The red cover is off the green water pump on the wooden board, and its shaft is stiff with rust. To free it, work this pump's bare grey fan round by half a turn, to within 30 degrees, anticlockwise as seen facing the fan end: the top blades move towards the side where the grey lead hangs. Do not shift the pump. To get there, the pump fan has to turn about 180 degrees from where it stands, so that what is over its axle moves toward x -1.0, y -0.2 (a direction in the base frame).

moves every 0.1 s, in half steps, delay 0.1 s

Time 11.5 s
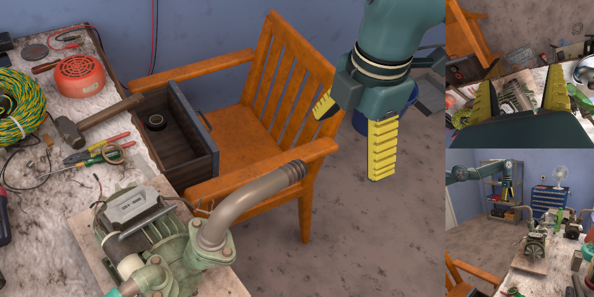C549 R540610351500600500545500410092e567565419

hold
R487496501500494503500e496534496
R467490509499484504500e486562488
R440492522498472507500
R415494530498460513500
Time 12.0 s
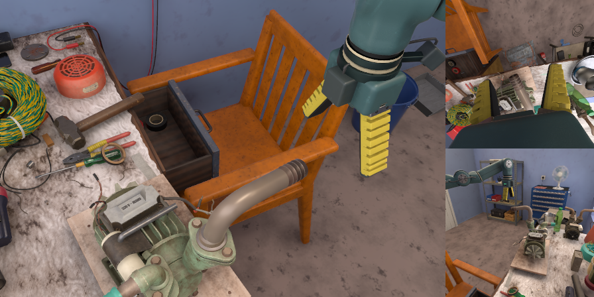C549 R531608354496600498558501418092e564575418

R402504534498454516500
R400514532498452516500
R403526532498452516500e463524528
R405534531498452516500
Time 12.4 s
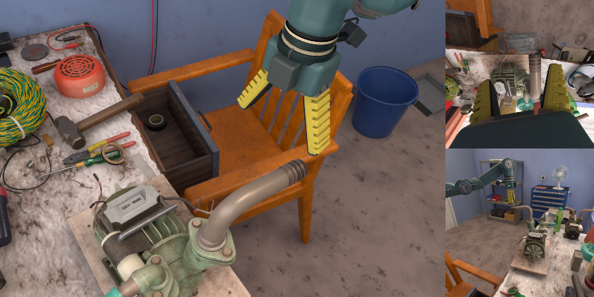C549 R512611360487599494580507440092e555583422

R406542532498452516500e464534535
R408542528495452515500
R412548527495452515500
R415556527497452517500
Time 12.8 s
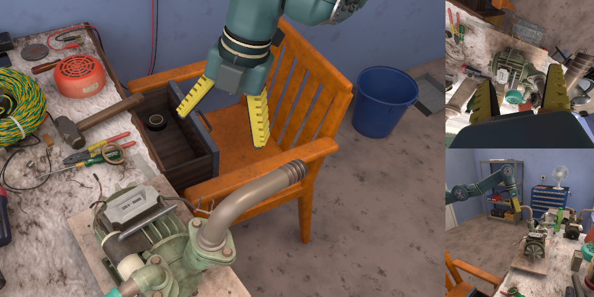C549 R492621366480597486595516472092e547593429

R416558525497452517500
R419562525498452516500
R420562524497452517500
R423566524495452515500
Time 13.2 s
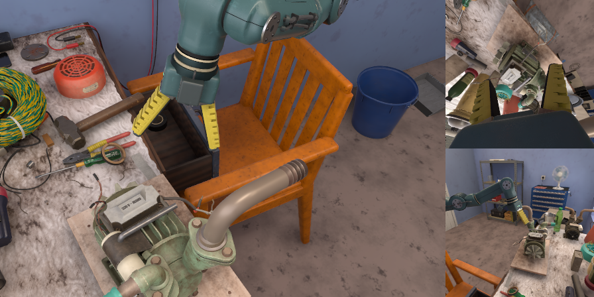C549 R474634372476594476596527507092e540603435

R425568523495452515500
R426570521497452517500
R432570521498454516500
R437568521497458514500
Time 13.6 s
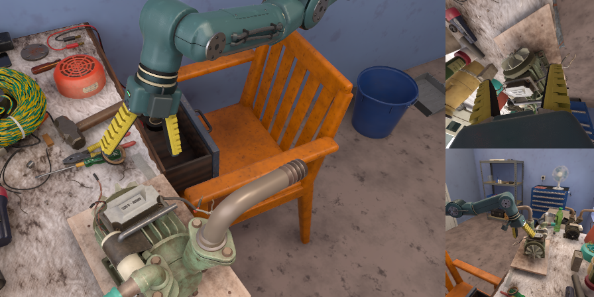C549 R457651378476590464582538542092e532608441

R449556516497464511500
R462546512497472508500
R476526504497484506500
R491512503500494503500
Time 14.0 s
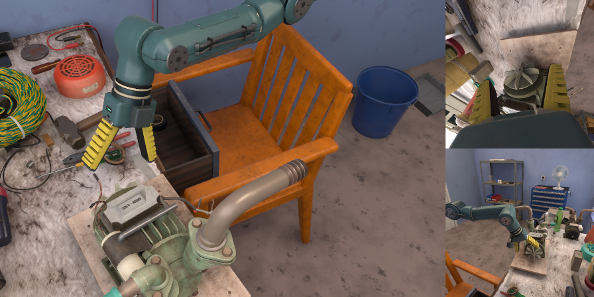C549 R450659380478589459572543555092e526607444

hold
hold
R503500497
R507508490
